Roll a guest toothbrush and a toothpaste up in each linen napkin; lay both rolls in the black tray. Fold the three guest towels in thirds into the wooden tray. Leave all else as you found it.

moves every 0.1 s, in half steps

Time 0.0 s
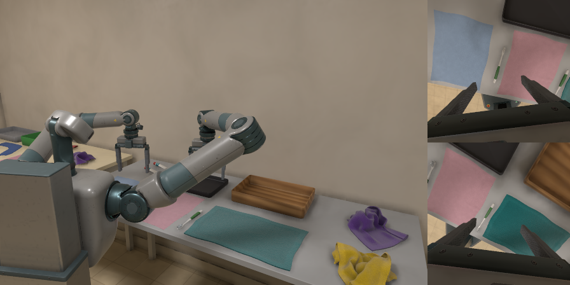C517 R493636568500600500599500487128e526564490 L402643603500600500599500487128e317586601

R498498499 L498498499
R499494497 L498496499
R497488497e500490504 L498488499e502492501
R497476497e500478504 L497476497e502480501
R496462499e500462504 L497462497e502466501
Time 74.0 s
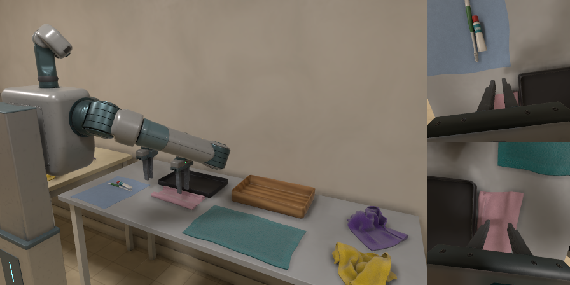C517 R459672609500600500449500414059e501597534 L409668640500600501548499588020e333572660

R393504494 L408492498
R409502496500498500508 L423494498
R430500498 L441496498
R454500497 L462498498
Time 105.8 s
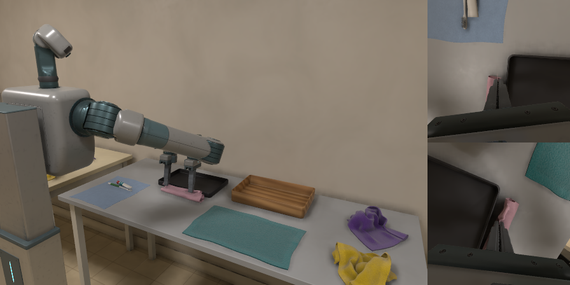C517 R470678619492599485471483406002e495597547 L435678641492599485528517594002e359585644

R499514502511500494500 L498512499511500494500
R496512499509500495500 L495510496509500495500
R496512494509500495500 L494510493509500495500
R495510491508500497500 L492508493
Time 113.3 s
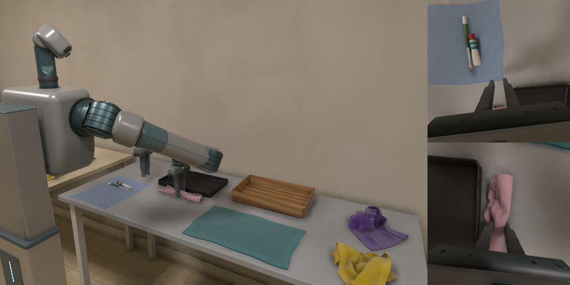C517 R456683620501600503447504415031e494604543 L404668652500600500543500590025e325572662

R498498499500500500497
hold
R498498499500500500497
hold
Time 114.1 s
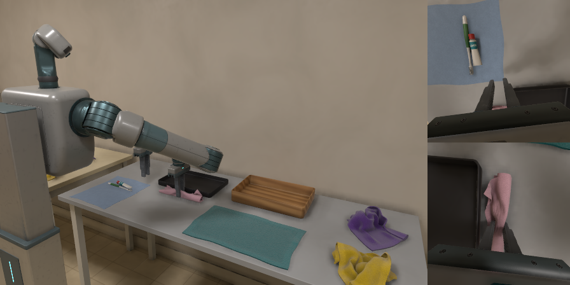C517 R456683620501600503447503415023e494604543 L404668652500600500543500590025e325572662

R498498499500500500497
hold
hold
hold
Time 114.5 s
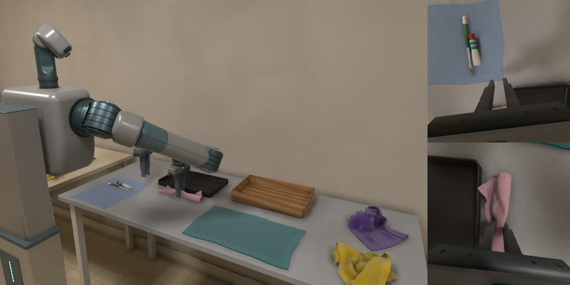C517 R456683620501600503447503415023e494604543 L404668652500600500543500590025e325572662

hold
hold
R497486497
R498472495
R496454494501500498497
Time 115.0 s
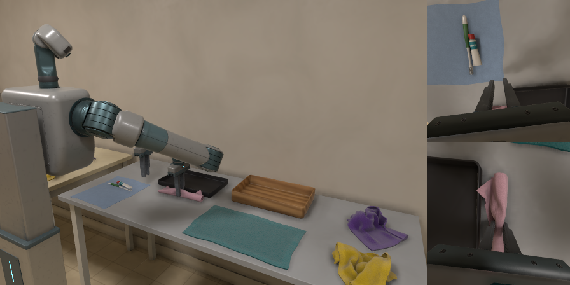C517 R456681619501600503447503415021e494603542 L404668652500600500543500590025e325572662

R496442494501500498497
R496434505500498500497
R500434515500496500500
R501440524500494500497
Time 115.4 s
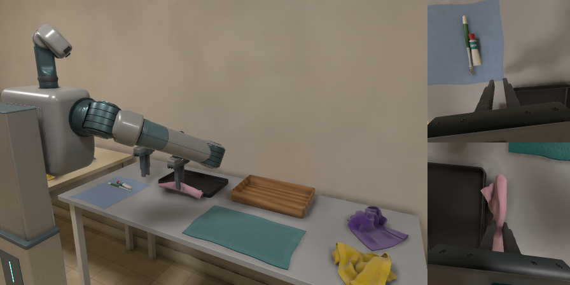C517 R456671621501600504448504415020e496599543 L404668652500600500543500590025e325572662

R500452526500494500500
R499466519
R498482510
hold
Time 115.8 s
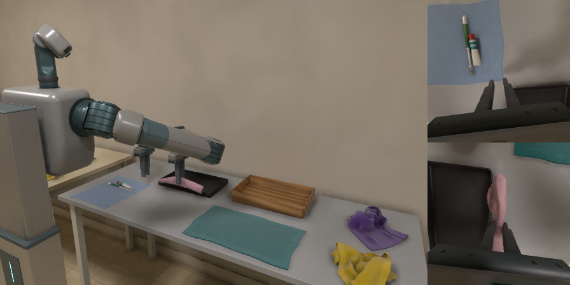C517 R456666624501600504450504414020e496596546 L404668652500600500543500590025e325572662

hold
hold
R501496509
R503494520
R506490539
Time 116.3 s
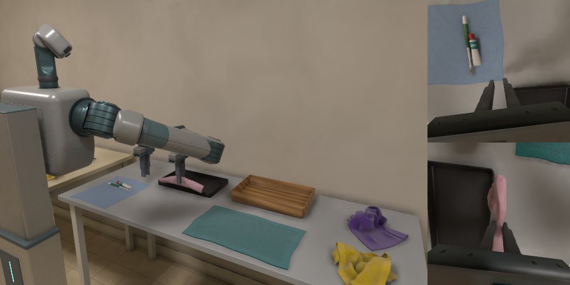C517 R457666626501600504450504414020e496596547 L404668652500600500543500590025e325572662

R508488550
R510488558
R511490558
R514494553501498498500
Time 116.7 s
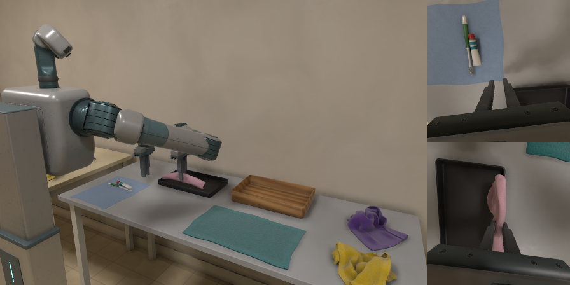C517 R459664635501600503450503414020e493595554 L404668652500600500543500590025e325572662

R514500546
R512508539
R511512537501498498500
R512516535500496500500
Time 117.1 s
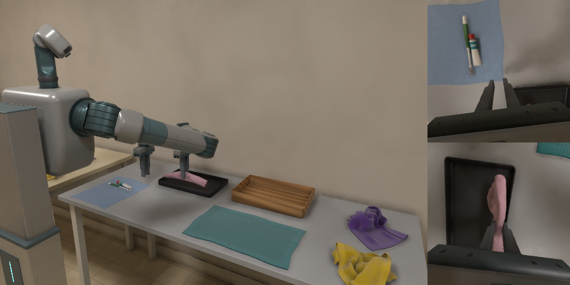C517 R461666642502600503451503413020e490594559 L404668652500600500543500590025e325572662

R512518535
R513520533500496500500
R513520533
R516520534503496499500
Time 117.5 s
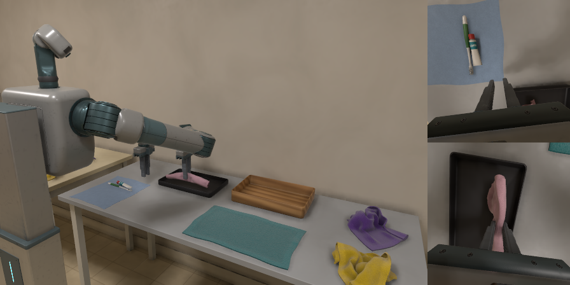C517 R463669647501600502453503412020e486595563 L404668652500600500543500590025e325572662

R516520534503496499500
R518522535501496498500
R518522535500496500500
R518522535
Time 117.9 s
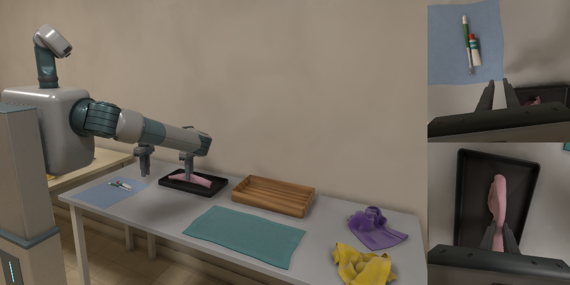C517 R466673653501600503455503411020e483595567 L404668652500600500543500590025e325572662

R518522535500496500500
R518520535
R518518535498498499500
R519518538
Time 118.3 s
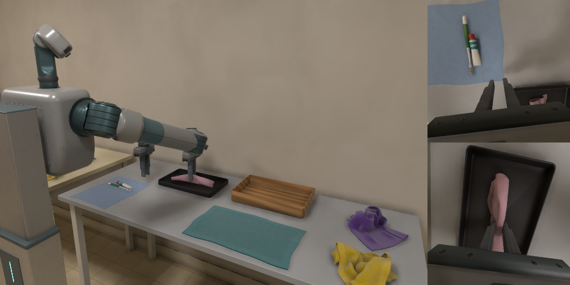C517 R470677659501600502456502410020e478595573 L404668652500600500543500590025e325572662

R521518540
R522516543500500500500
R522514543499500502500
R519510538
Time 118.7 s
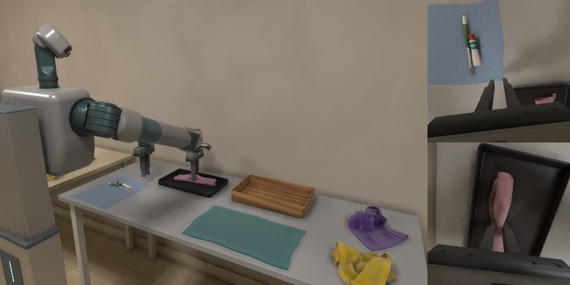C517 R473680667500600501456500410020e469594581 L404668652500600500543500590025e325572662

R515508527
R507506514
R503504503501500498500
hold
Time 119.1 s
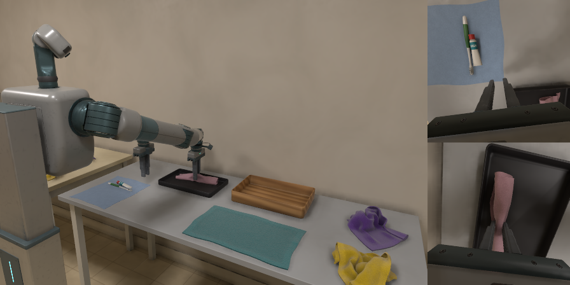C517 R475680670499600501456500410020e462592587 L404668652500600500543500590025e325572662

R500504496
hold
hold
hold
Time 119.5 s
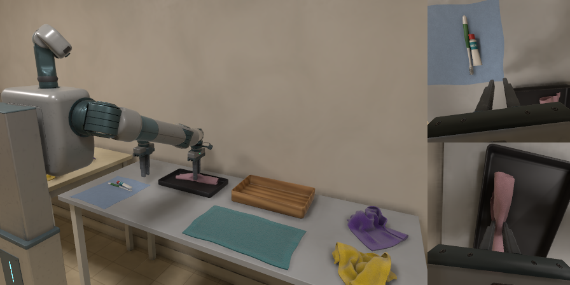C517 R475680670500600501456501410020e462592587 L404668652500600500543500590025e325572662

hold
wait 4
R498504493498500499510
hold
R498504495500500500514
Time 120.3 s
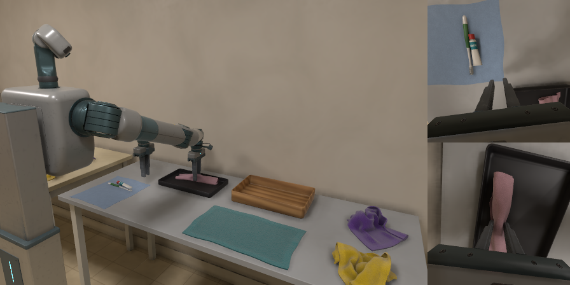C517 R475681670500600500456500410030e461592588 L404669652500600500543500590025e325572662

hold
R498492495 L496496500
R496478494 L485498505
R497462492 L471498514
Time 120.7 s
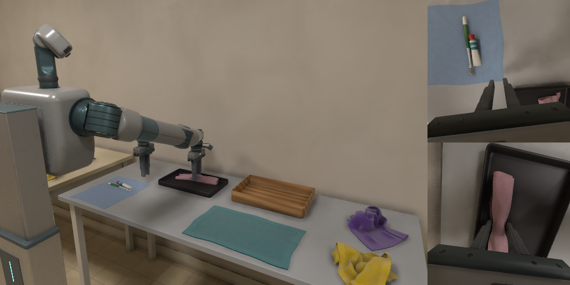C517 R475681670500600500456500410042e462592587 L404668653500600500543500590025e324572663

R496442494 L449498525
R497432492 L433498534e442492511
R497432492 L425498537e431492511
R493446491500500500497 L425498537e432492510
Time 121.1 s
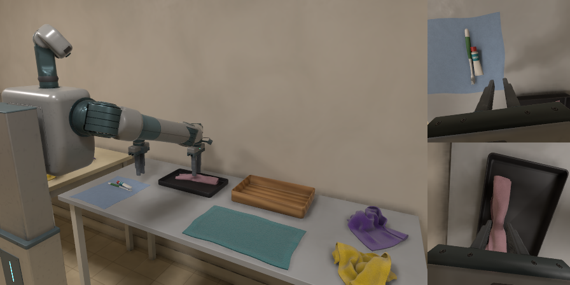C517 R475671669500600501456501410042e468589584 L395668658500600500543500590025e315571664

R487466489 L430498535e437494507
R477482489 L436500531e442494505
R463492485498502499500 L441500530500502500500
R446496485500504500496 L441500528
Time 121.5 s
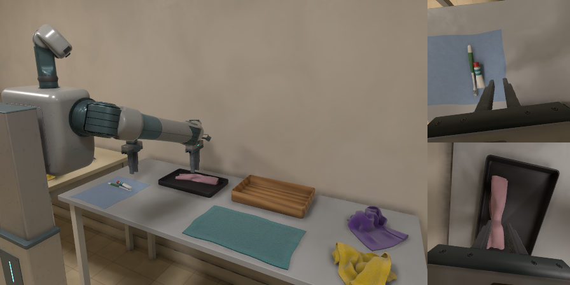C517 R472667668500600501456501410039e471588582 L384668663500600500544500590025e305569665

R429498483 L443500531
R417498480500504500500 L443500529500502500500
R406500478499504502500 L445500530500504500500
R397500477499506502496 L445502530
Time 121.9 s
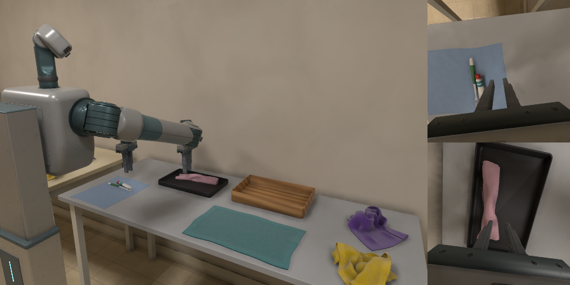C517 R460667665500600501454501411035e472590581 L375669668500600500545500589025e296569665

R389500476499506502500 L448502529502504501500
R387500477500506500500 L448502527502504501500
R385500476500506500500 L451502526
R385500476500504500497 L454502523500504500500
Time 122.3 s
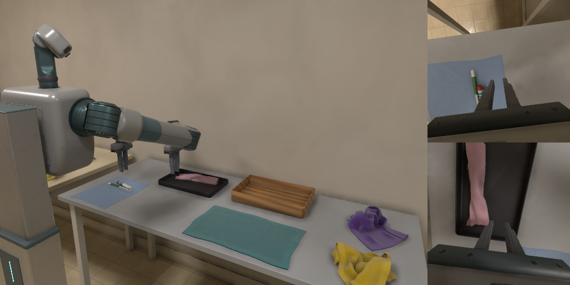C517 R442668662501600501451501413031e470593581 L367669673500600500547500588025e288569665

R387500475499504502500 L459504522499504502500
R394500475499504502497 L462504519500504500500
R404500477 L467504517500504500500
R410502477 L471506514
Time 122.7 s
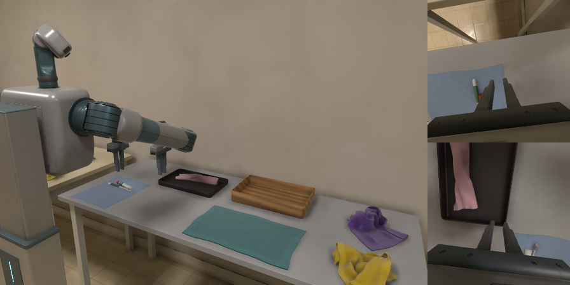C517 R424668658500600501449501414025e465596583 L360670677500600500549500587025e283569664

R419510477 L476510512500504500500
R423518476 L477514508e496504499
R428528476e460536508 L480518507
R433532478e461536506 L483520506502502501500
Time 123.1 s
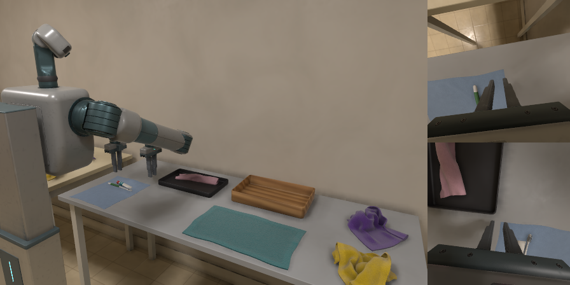C517 R412671655500600500449500414025e460599585 L356673679500600500550500587025e280569663

R443532480e465532506 L485520505
R459526484 L490516503
L496508500500502500500
hold
